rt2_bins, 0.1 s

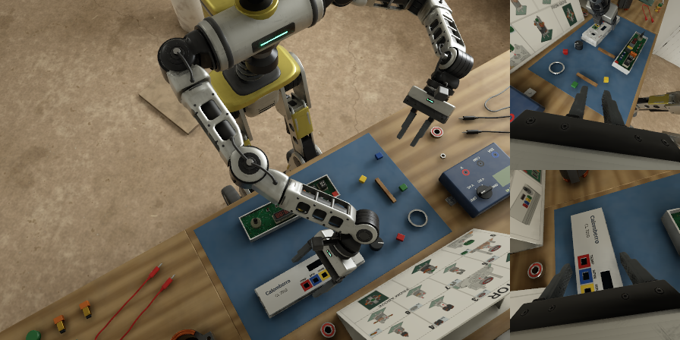R 563 -199 881, -3 -69 -72, -100 4 0, 88. L 425 198 981, 26 -72 -64, -94 -34 0, 27. Base. Camera 767 -363 1958, -43 17 -89, 51 86 -9

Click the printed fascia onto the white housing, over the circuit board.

0 128 128 128 128 128 128 51 128 128 128 128 128 128 191 128 128 128
